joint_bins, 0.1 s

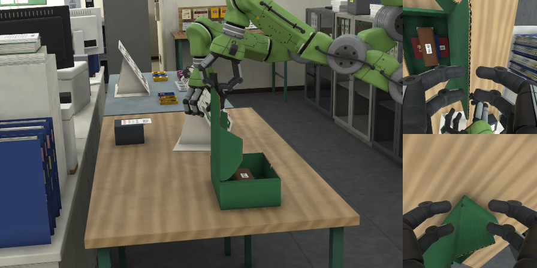R joints -2 55 36 16 128 137 -89, 688 -172 196, -1 0 -100, -77 -64 0, 47, tips 18 -31 130, 18 32 130, -18 31 131, -18 -32 130. L joints -22 43 60 21 122 136 -32, 670 -1 308, 33 0 -94, 94 1 33, 13, tips 18 15 131, 18 -14 131, -18 -14 131, -18 14 131. Torso joints 666. Base. Camera 814 1576 605, -6 -96 -26, -100 7 -4

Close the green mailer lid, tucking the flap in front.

128 128 129 128 128 128 128 96 128 128 128 128 128 128 128 128 128 128 128 128 128 125 128 130 130 127 129 12 128 127 128 128 129 128 128 129 128 128 127 128 128 128 128 128
